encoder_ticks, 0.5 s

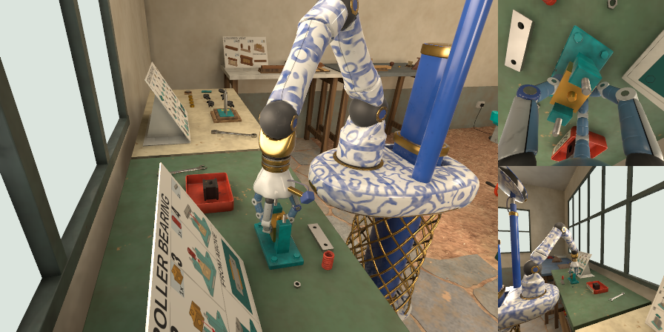R joints -17 31 22 105 -14 46 46, 434 263 63, 0 2 -100, 100 -1 0, 31, tips 0 -38 151, 12 11 142, -12 11 142. Torso joints 532. Base. Camera 624 802 508, -21 -86 -46, -97 22 2
1849,2405,2295,3242,1889,2567,2576,31,0,-38,151,12,11,142,-12,11,142,532,0,0,2048

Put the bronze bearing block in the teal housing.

1843,2430,2284,3251,1878,2534,2582,16,0,-22,148,11,3,139,-11,2,139,532,0,0,2048
